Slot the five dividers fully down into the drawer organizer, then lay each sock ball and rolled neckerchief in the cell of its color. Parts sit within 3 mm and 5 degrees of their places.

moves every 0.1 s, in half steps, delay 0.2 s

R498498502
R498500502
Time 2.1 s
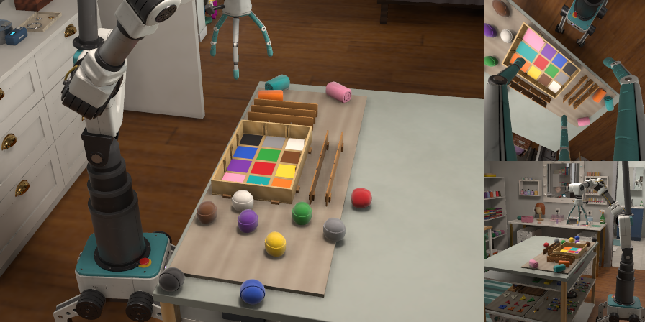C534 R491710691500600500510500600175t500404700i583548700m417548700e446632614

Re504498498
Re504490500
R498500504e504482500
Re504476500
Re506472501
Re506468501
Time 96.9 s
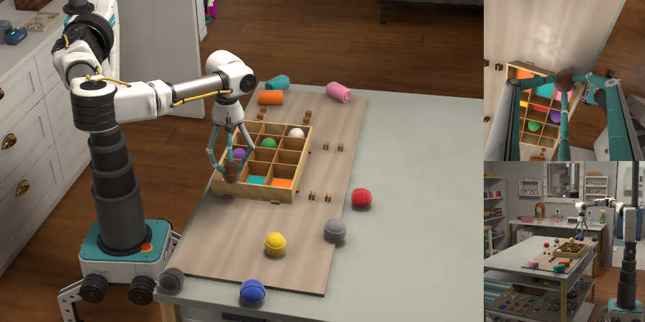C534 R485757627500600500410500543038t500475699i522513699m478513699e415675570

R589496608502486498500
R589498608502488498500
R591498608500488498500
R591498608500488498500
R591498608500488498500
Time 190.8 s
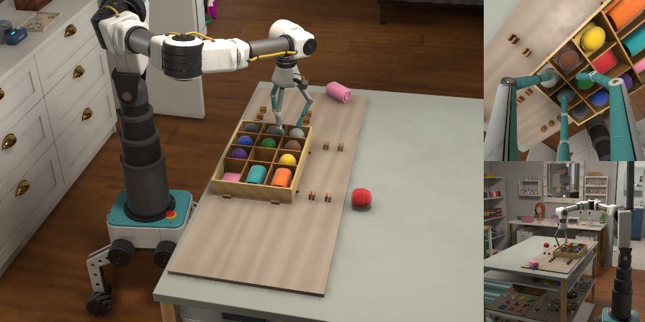C534 R525763688499600500400499490056t500466699i529517699m470517699e460675630

R566498616502476498500
R564496616500476498500
R564498618500476498500
R564496618500476498500
R564498618500476498500
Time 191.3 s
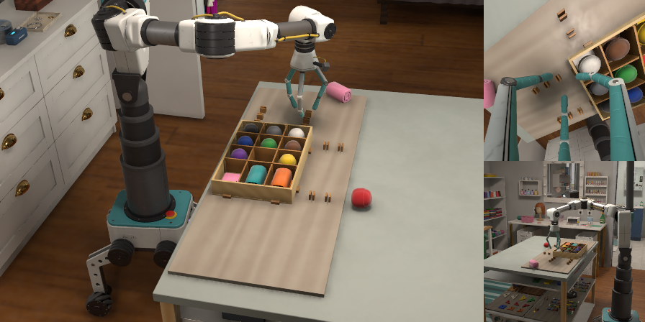C534 R539763710499600500403499474056t500466699i529517699m470517699e479672651

R564498618500476498500
R564498618500476498500
R564498616500476498500
R564498616500476498500
R560500614500478498500
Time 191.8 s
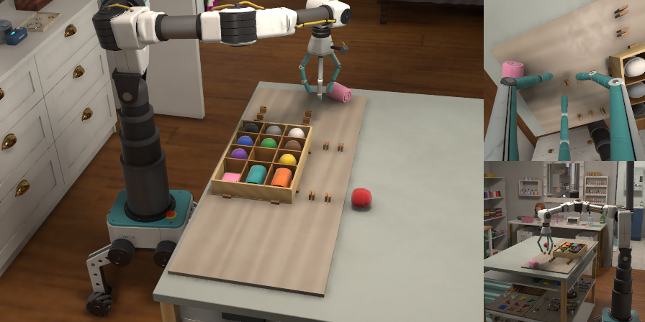C534 R555763738499600500410499456056t500466699i529517699m470517699e492676676

R559508607500478498500
R552516595500480498500
R538528570500486498500
R522534542
R509526517
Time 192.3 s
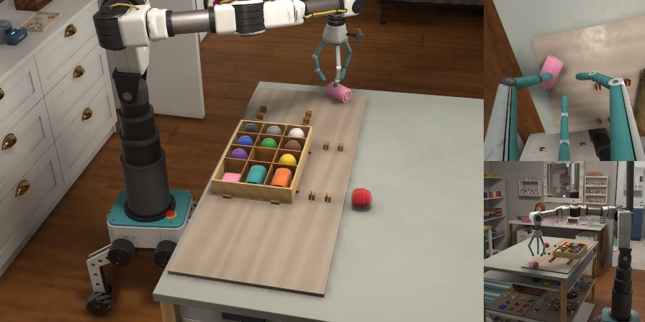C534 R567764759499600500418499442056t500466699i529517699m470517699e497683708

R502512504500498498500
hold
hold
hold
hold
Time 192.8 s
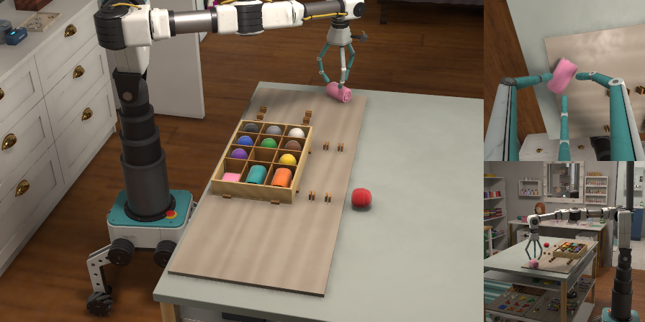C534 R572769766499600500421500438056t500466699i529517699m470517699e497688717

hold
hold
R496498500
hold
hold
R496498502
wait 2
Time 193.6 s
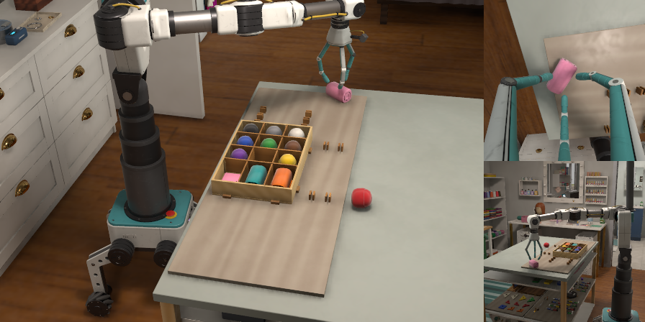C534 R572770766500600500422500438056t500466699i529517699m470517699e497688717

R496510502t500495500i505503500m495503500
R494522503
R494532503
R494532503
R496522502500502498500t500499500
hold
